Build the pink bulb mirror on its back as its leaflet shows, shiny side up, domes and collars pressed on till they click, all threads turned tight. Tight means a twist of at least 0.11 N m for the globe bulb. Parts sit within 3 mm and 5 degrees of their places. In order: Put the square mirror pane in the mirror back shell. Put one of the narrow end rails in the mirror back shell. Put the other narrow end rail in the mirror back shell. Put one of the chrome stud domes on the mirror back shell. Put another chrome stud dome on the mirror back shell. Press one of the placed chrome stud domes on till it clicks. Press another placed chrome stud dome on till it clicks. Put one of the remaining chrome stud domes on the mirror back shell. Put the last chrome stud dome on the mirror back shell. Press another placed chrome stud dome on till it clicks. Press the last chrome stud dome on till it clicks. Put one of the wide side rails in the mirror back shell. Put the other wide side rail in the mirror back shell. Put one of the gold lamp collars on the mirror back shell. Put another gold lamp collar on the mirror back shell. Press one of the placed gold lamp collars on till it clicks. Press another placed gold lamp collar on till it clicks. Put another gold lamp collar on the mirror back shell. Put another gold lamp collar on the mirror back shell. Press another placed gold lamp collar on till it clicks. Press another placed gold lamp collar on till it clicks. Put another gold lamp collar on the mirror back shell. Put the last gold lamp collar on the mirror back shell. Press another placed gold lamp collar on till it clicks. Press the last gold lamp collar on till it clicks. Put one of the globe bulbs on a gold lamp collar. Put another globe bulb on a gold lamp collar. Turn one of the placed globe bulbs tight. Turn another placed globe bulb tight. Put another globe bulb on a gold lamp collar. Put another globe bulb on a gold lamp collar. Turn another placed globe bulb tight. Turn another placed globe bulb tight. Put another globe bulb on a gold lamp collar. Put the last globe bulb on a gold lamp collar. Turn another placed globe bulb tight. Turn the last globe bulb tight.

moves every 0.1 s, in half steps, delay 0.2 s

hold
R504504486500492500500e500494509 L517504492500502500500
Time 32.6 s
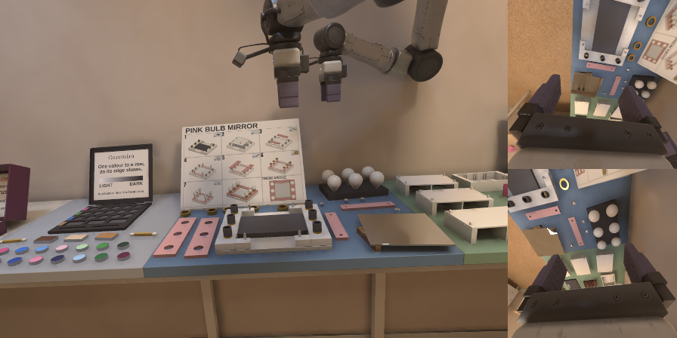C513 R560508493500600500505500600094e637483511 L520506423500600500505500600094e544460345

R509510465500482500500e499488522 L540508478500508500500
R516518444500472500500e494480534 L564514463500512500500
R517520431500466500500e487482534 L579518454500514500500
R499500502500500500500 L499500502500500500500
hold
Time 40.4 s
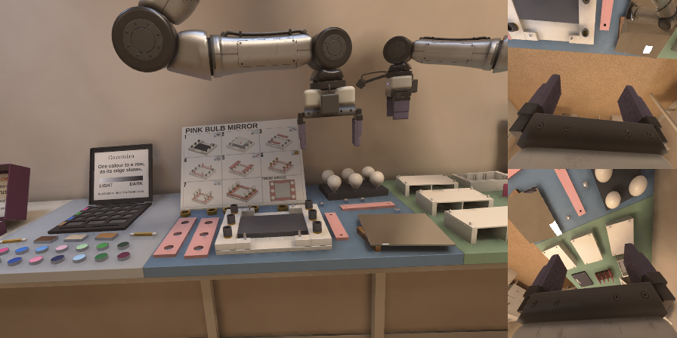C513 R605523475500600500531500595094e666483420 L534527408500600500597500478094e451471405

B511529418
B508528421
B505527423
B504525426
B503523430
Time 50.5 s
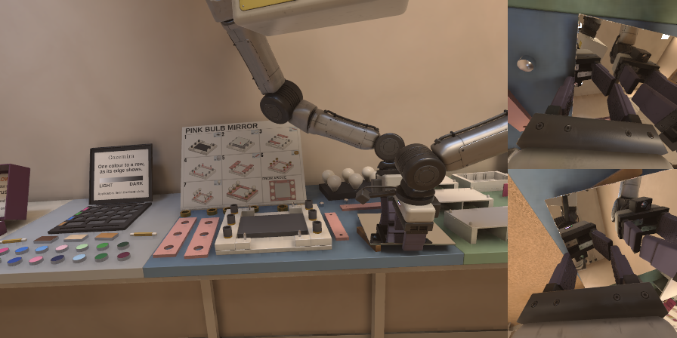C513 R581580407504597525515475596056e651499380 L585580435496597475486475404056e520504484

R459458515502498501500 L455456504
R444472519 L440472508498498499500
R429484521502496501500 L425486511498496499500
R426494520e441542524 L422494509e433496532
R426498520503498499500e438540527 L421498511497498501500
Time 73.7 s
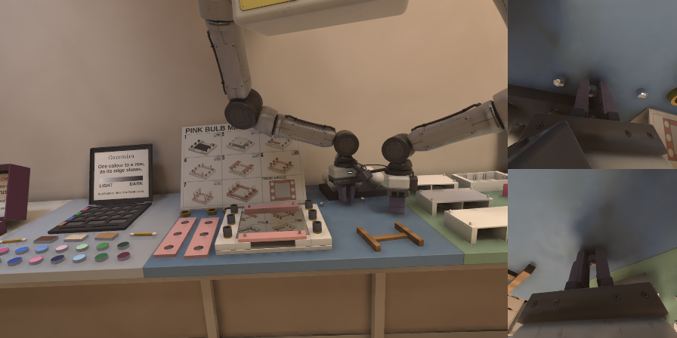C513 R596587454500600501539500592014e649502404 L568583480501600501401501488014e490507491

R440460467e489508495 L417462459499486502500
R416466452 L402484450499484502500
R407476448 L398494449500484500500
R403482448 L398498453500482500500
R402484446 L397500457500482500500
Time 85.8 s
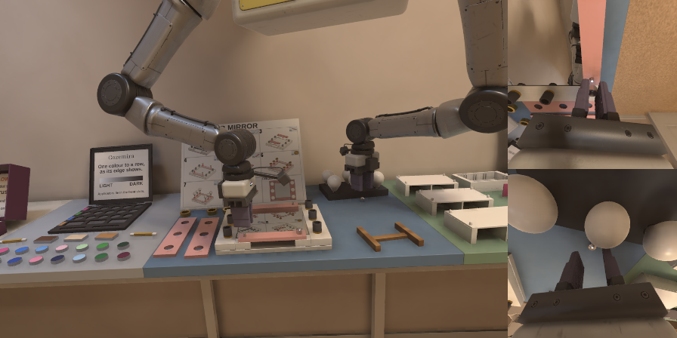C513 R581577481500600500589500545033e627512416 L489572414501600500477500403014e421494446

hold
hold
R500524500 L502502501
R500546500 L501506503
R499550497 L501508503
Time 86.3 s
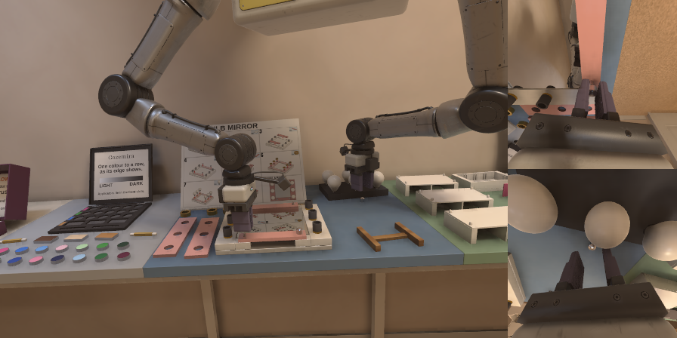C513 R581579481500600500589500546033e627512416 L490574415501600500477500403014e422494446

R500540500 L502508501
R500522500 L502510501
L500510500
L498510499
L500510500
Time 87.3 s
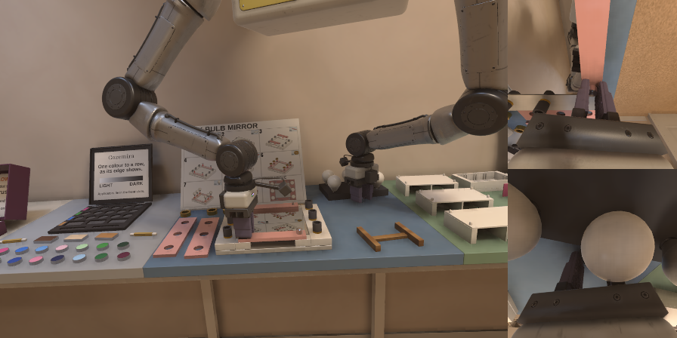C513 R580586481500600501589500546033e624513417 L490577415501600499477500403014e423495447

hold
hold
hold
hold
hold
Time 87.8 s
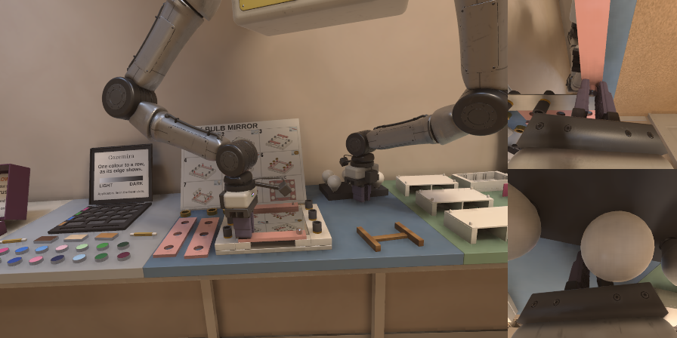C513 R580586481500600501589500546013e624513417 L490577415501600500477500403014e423495447

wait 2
R501484498
R495464496
R469454491e504498502
R439458480500498500500
R414468471500496500500
R403478466500496500500
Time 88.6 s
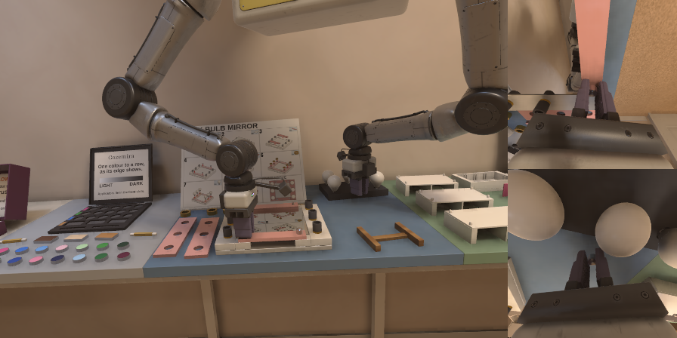C513 R574578479500600500589500546013e624513417 L490577415500600500477500403014e423495447

R400486465500496500500
R400486465500496500500
R400486465500496500500
R400486465500494500500
R400488465
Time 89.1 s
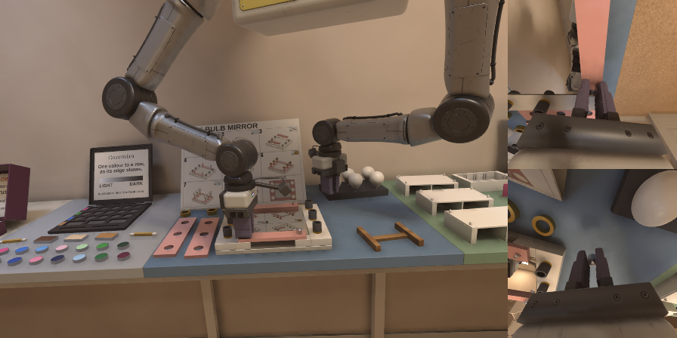C513 R548574470500600500587500549013e608517416 L490577415501600500477500403014e423495447

R403488466499496502500
R419490471499496502500
R438494477
R466506487500498500500
R489516495
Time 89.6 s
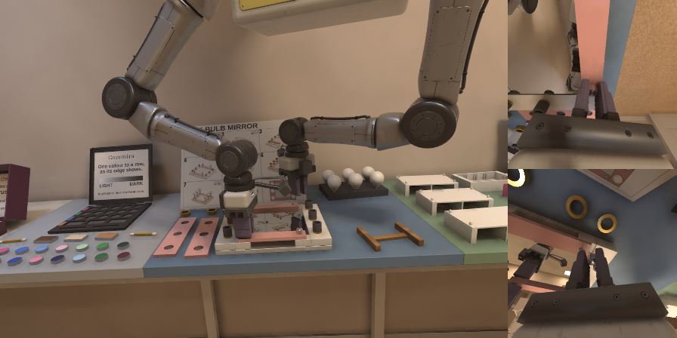C513 R525571462500600500585500552013e592518415 L490577415500600500477500403014e423495447

R502514501
R500506500
hold
hold
R500502500
R498504499503500499500
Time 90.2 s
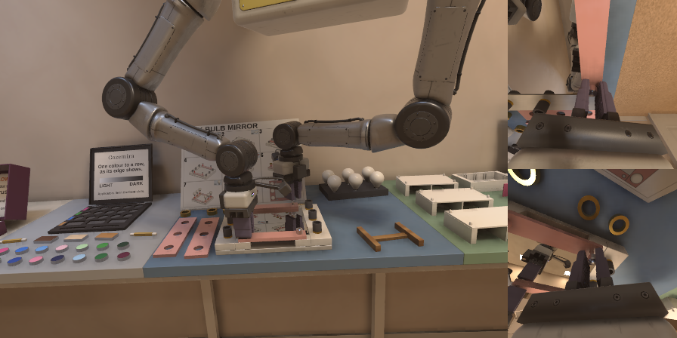C513 R524573461500600500585500553013e591518415 L490577415501600500477500403014e423495447

R498506499
R500508500
R500510500
R500510500
R500508500
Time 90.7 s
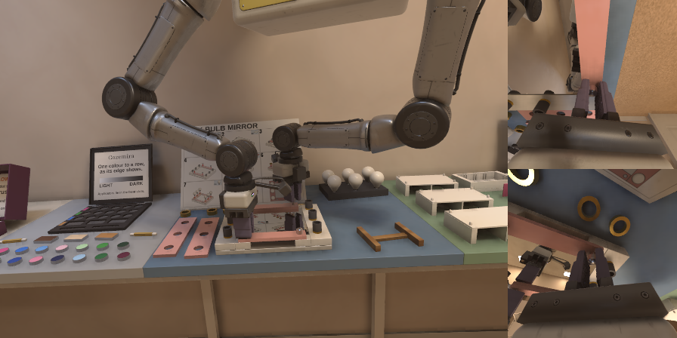C513 R523575461500600501585499553013e590518415 L490577415501600500477500403014e423495447

R500508500
R500506500
hold
hold
R500502500500500500510 L500502500500500500510
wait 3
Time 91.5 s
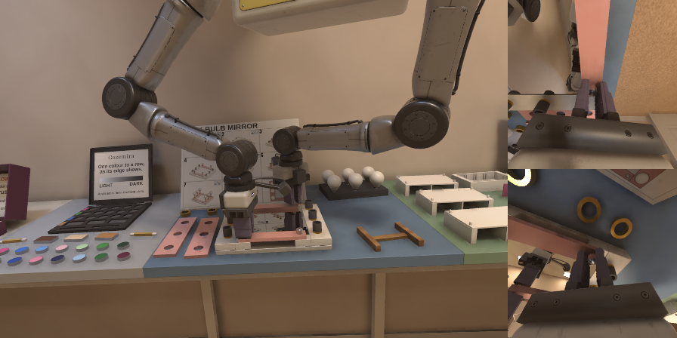C513 R523577461500600501585499553013e590518415 L490577415501600500477500403014e423495447

hold
hold
R500494500 L500492500
R501482498498500499500 L500480500
R502480496498500499476 L500478500502500501476
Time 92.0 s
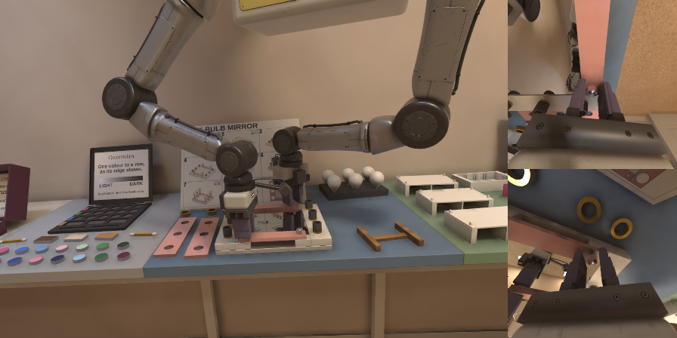C513 R523576461500600501585499553023e590518415 L490577415501600500477500403024e423495447

R501490498 L500488500
hold
hold
hold
hold
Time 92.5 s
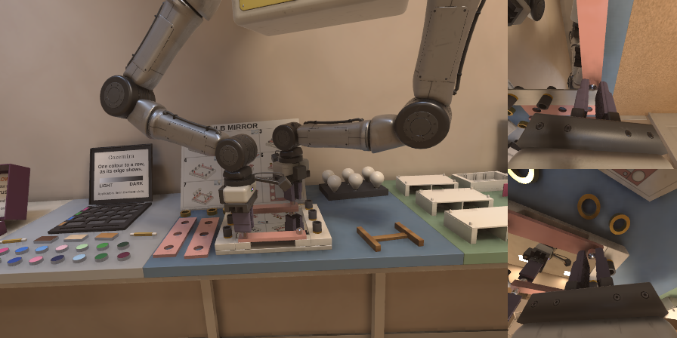C513 R524574461501600500585499553005e590518414 L490574415500600500477500403006e422494447

hold
hold
R500504500 L500502500
R500508500 L500508500
R500516500 L502518501
R500528500e499500506 L502526501
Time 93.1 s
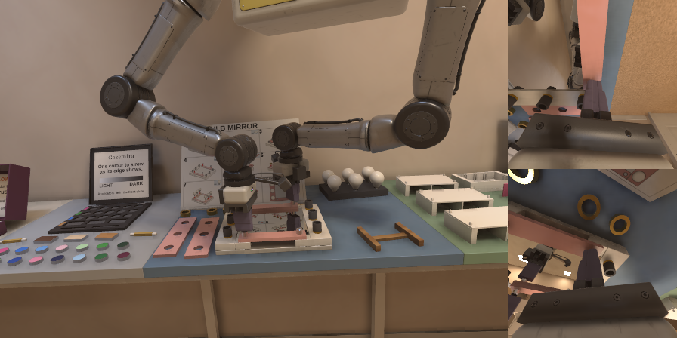C513 R524575461501600500585499553000e590518415 L490575415500600500477500403000e422495447

R500534500 L502532501
hold
hold
R500510500 L501508503
R500486500 L501486503
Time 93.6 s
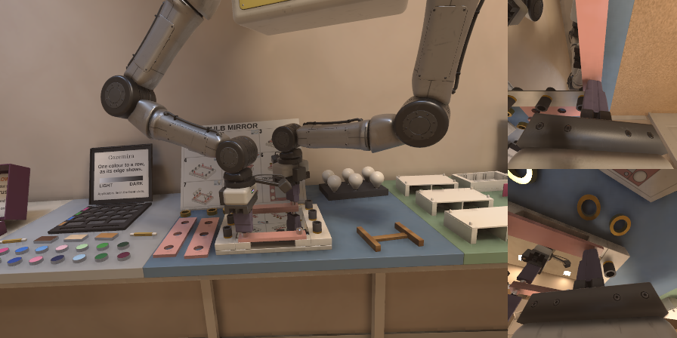C513 R524575461501600500585499553000e590518415 L490575415500600500477500403000e423495447

R500466500 L501464503
R499450502 L500450500
R500458500 L498458499
R500470500 L500470500
R500484500 L501484498
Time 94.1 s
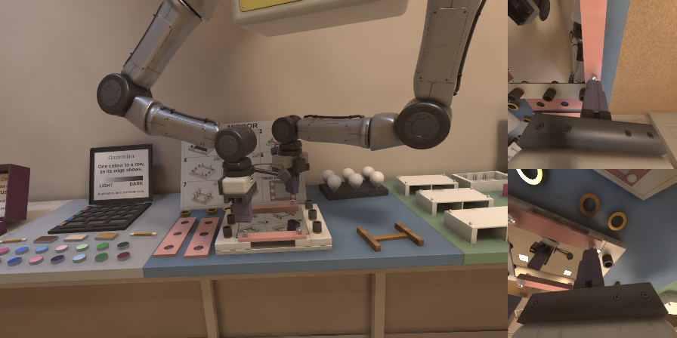C513 R523567461501600500585499553000e591519415 L490567415500600500477500403000e420492447

hold
R500500500
hold
B500500501
B498505509
B495514524
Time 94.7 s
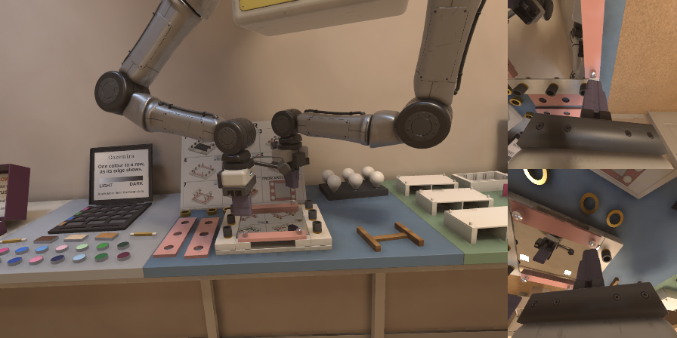C513 R523565461501600500585499553000e591519415 L490565415500600500477500403000e419492447

B491523542
B489531556
B489537565
B491539568
B493538565
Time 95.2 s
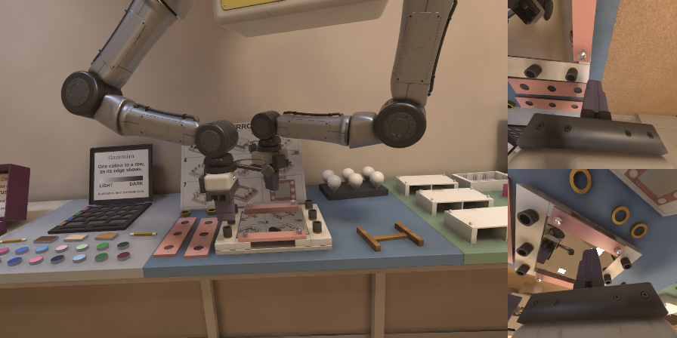C513 R502565458501600500575499566000e576519424 L477565408500600500493500400000e402492428

B495533557
B497526545
B499516529
L504500502 B500506511
hold
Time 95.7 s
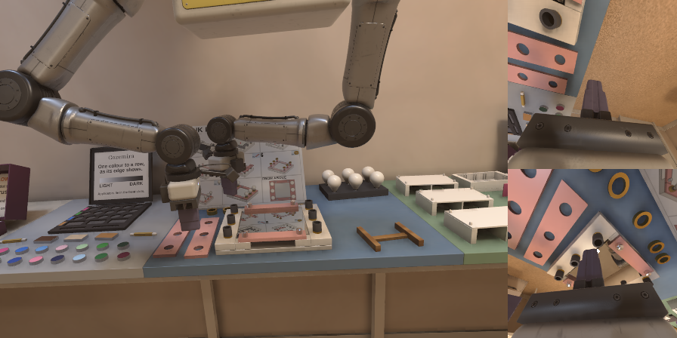C513 R477565454500600500561499579000e557519435 L461565400500600500512500401000e385492406

hold
hold
hold
hold
R504500500 L498500504500504500540
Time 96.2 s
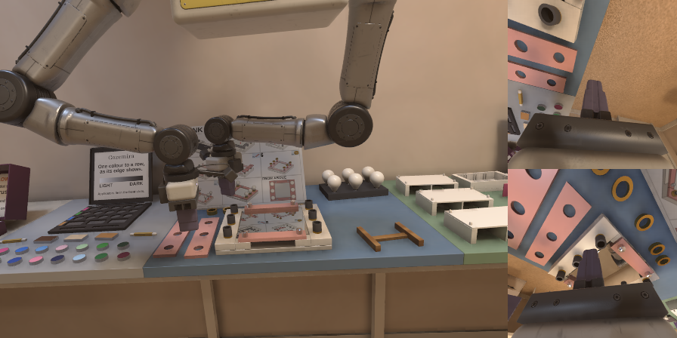C513 R478565454500600500561499579000e557519435 L462565400500600500512500401000e385492406

R532500497500494500500 L492506518500522500540
R563502495500490500500 L484512537500544500540
R590504494500486500500 L477518553500562500540
R602502492500482500500 L473520562500572500540
R607502490500482500500 L470520563500576500540
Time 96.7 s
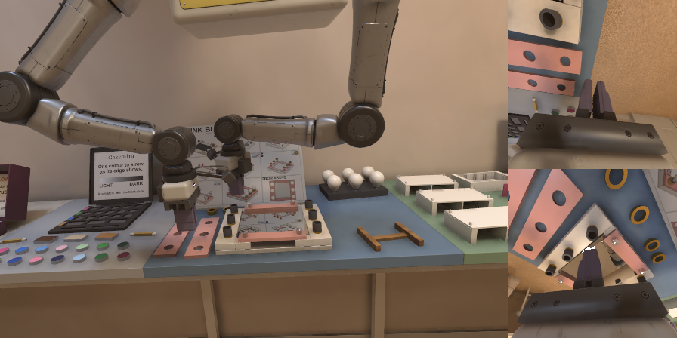C513 R489565453500600501556499583000e568519434 L459567407500600500484500401016e382491414

R609502491500482500500 L470520563500578500540
R610502489498482499500 L468520562500578500533
R607502490498482499500e607468501 L470520563500576500500
R607504490500482500500e604462502 L470520563500576500500
R607504490500482500500 L469520565500578500500
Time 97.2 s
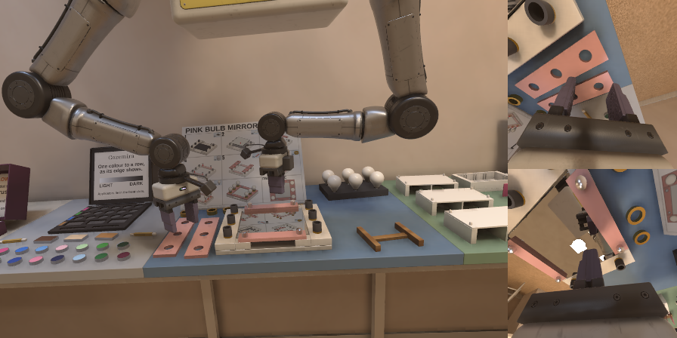C513 R518565451500600500541500591000e597514433 L450572423501600500424500435061e378488432

R609502491500482500500 L471520561500576500500
R606500492500482500500 L472518558502570501500
R609502491500482500500 L479514548502558501500e501484548
R607502490498482499500 L483510534499542502500
R609502491498482499500 L492506518500522500500
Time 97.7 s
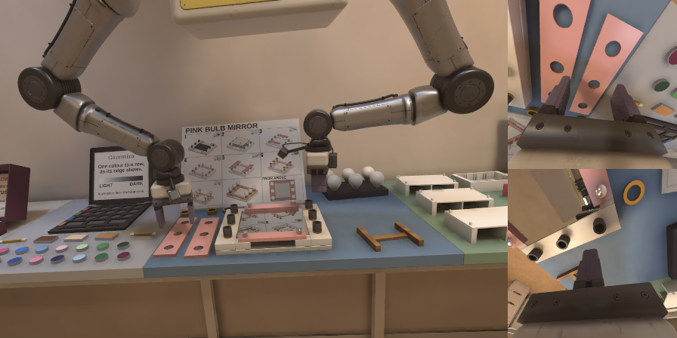C513 R546566448499600500525500597000e624500431 L443577439500600500400500495067e377483446

R608502489500482500500
R606502488500484500500 L501500498500500500500
R598502491500484500500 L501500498
R579502495500486500500
R557502495500490500500
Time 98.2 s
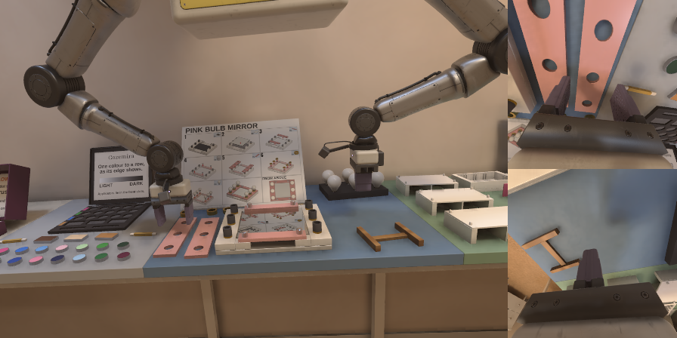C513 R574566445499600500510500600000e643480426 L442578441500600500400500505067e377482449

R529502498
R509500500
hold
hold
hold
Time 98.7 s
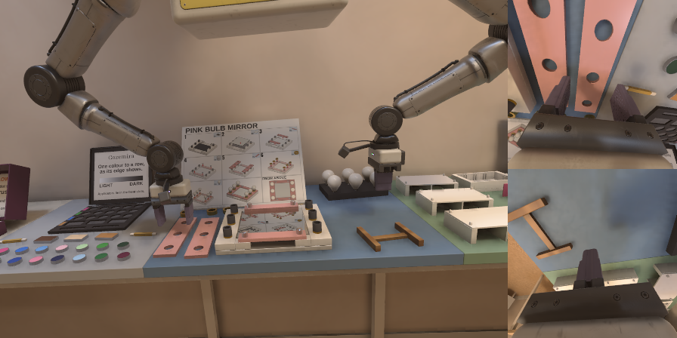C513 R582566445499600500505500600000e647474425 L442578441500600500400500504067e377482449

hold
L500522500
L500544500497502501500
L501548498
L500538500500500500500
L498522499
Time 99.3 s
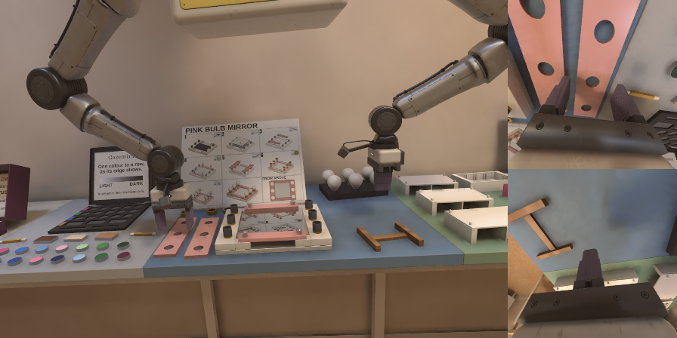C513 R582566445500600500505500600000e647474425 L442584441500600499400500505067e380486449

hold
hold
L499498502500500500460
L500500500500500500460
L500500500500500500460
hold
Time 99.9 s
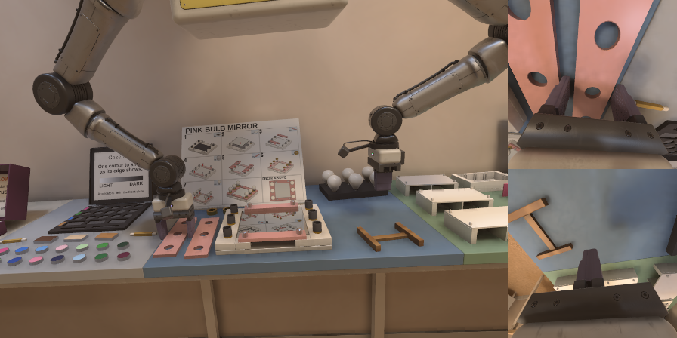C513 R582566445499600500505500600000e647474425 L442588441500600500400500505067e381487449

L500500500500500500460
L500500500500500500460
L500500500500500500490
L500500500500500500490
L500500500500500500490
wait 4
L500488500
L502472501
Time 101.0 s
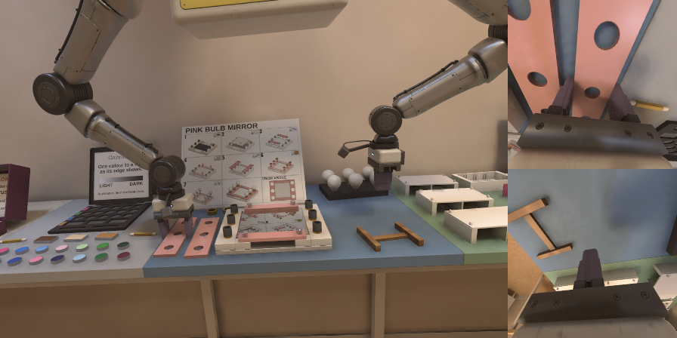C513 R582566445499600500505500600000e647474425 L442588441500600500400500505054e381487449

R500500500 L513444501
L530426500
L563434497
L592456495
L610478494
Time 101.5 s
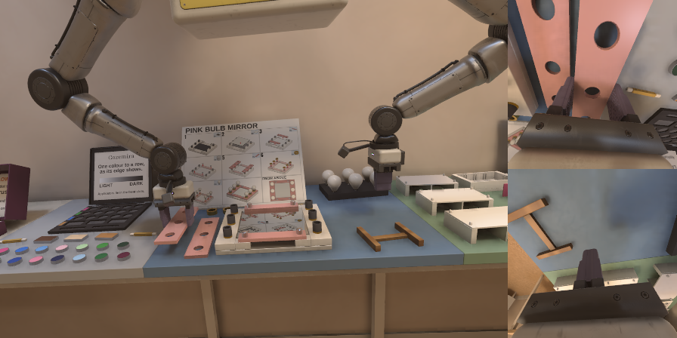C513 R582566445499600500505500600000e647474425 L446575441500600500400500505054e380485450

L612488495
L612494495
L612494495
L610494494500498500500
L610492494
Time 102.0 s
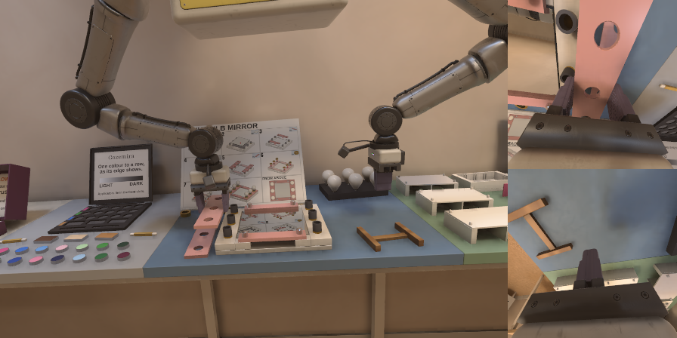C513 R582566445500600500505500600000e647474425 L475570440500600499400500505054e401501454

L612494495
L612494495
L610492494
L607492495
L592494495
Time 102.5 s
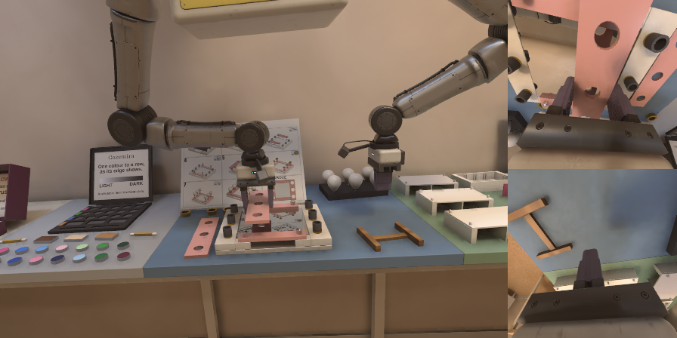C513 R582566445500600500505500600000e647474425 L505569438500600499400500504054e428513455

L571496497
L538504499
L511512500
L498512499
hold
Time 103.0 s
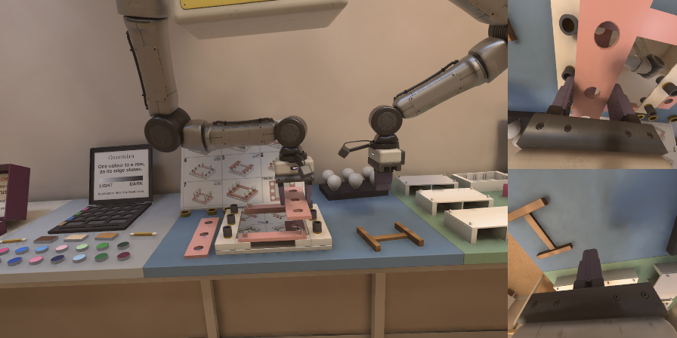C513 R582566445500600500505500600000e647474425 L523569437500600499400500504054e443516454

hold
hold
L524500500
L548504499
L555508498
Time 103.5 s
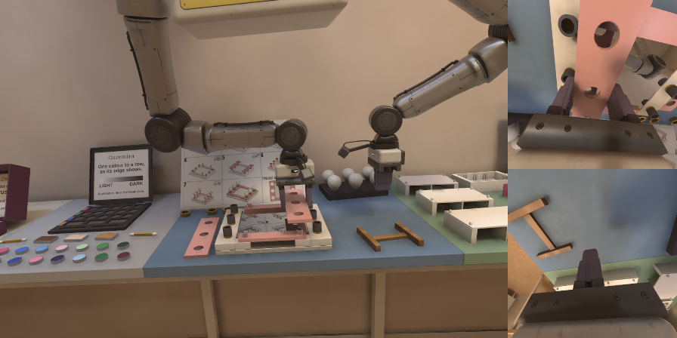C513 R582566445499600500505500600000e647474425 L523570437500600499400500504054e445516454

L542514499
L522514501
L508510501
L500508500
L498506499
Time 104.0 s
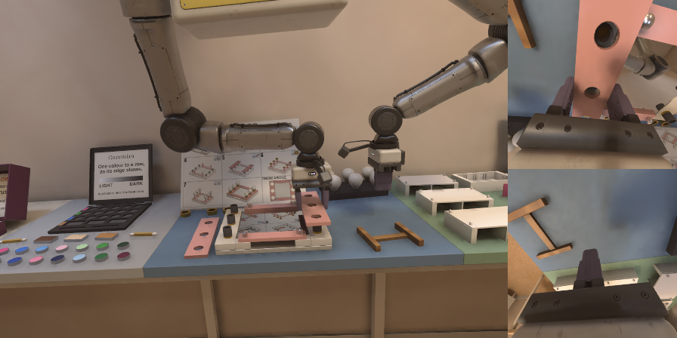C513 R582566445500600500505500600000e647474425 L534573437500600499400500504054e454516453

L500506500
L499506502
L500506500
L500506500
hold
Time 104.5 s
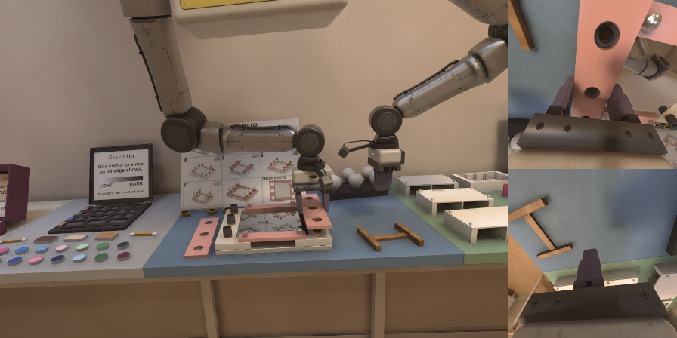C513 R582566445499600500505500600000e647474425 L533574437500600499400500504054e454516452

L500500500
hold
hold
L500510500
L500520500
L500522500
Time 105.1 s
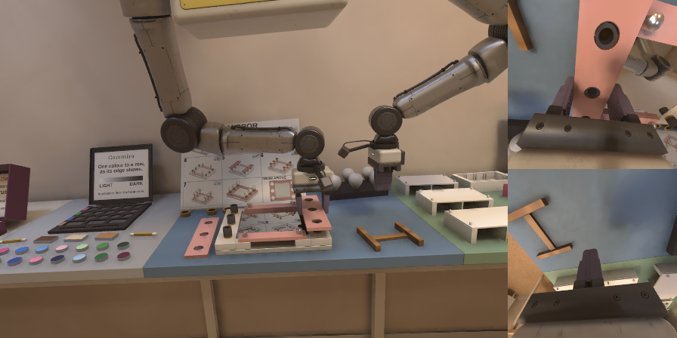C513 R582566445499600500505500600000e647474425 L533575437500600499400500504054e454516452

L500520500500500500510
L500512500500500500509
L500504500
hold
hold
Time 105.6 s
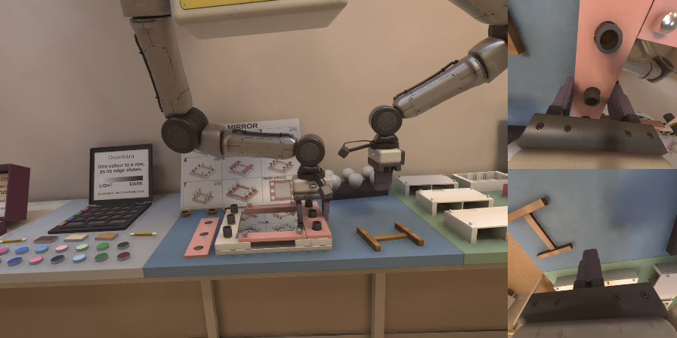C513 R582566445500600500505500600000e647474425 L533580437500600499400500504060e455517451

hold
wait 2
L500486500
L497468501
L487442501
L469428502500498500500
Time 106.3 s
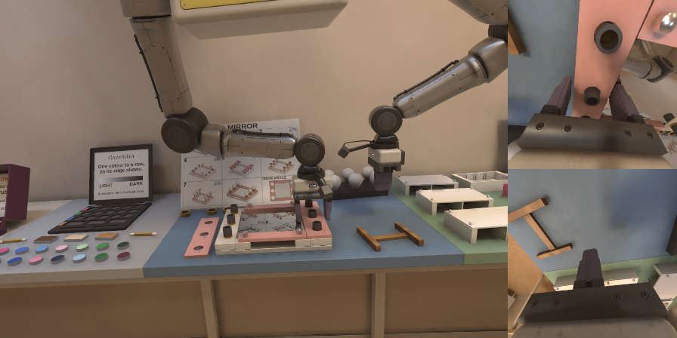C513 R582566445499600500505500600000e647474425 L533578436500600499400500504063e454516452

L436444502
L408470501
L393494501
L390506502
L393510501500498500500
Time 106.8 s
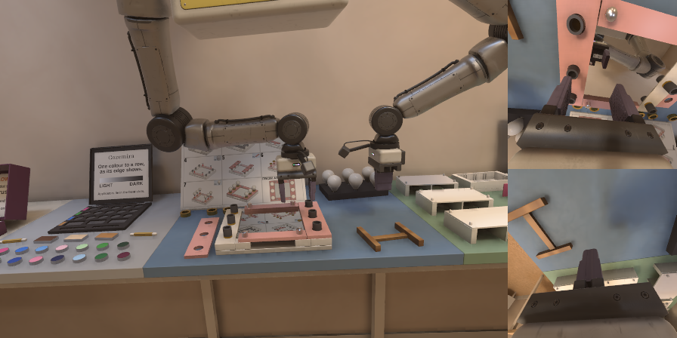C513 R582566445499600500505500600000e647474425 L518565437500600499400500503063e436514455

L391510500
L393510501
L393510501
L393510501
L393512501
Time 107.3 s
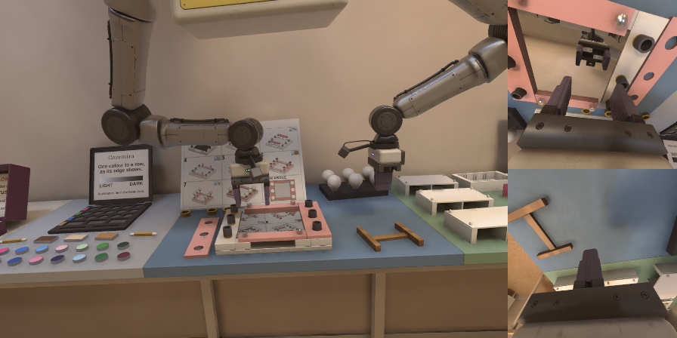C513 R582566445499600500505500600000e647474425 L490567437500600499400500502063e408506455

L399520501502498501500
L408530501
L436538500
L467540501
L491526500
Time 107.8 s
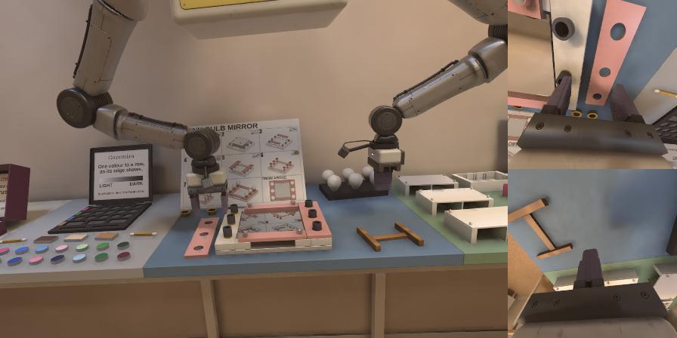C513 R582566445499600500505500600000e647474425 L463573438500600500400500501063e389494451

L498510499
hold
hold
hold
hold
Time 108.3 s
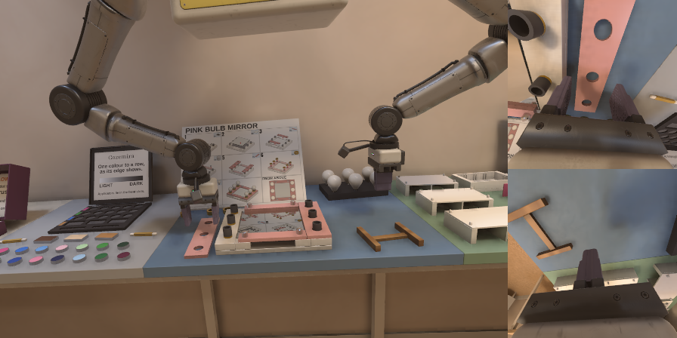C513 R582566445499600500505500600000e647474425 L461578438500600500400500501063e389494450

hold
L502500501
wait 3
L500522500
L498544499497500501500
L501548498
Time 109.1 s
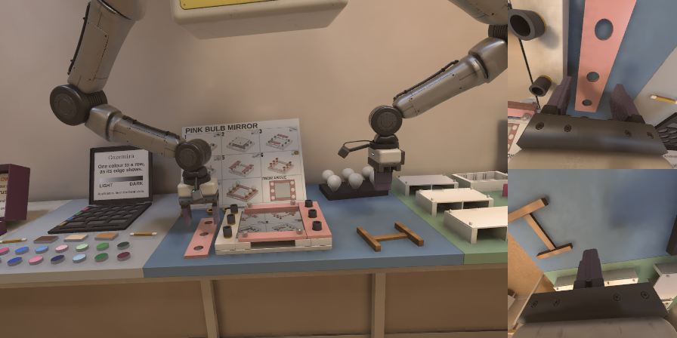C513 R582566445499600500505500600000e647474425 L461579438500600500400500501063e390495450

L500538500
L500522500
L498508499
hold
L500500500500500500460
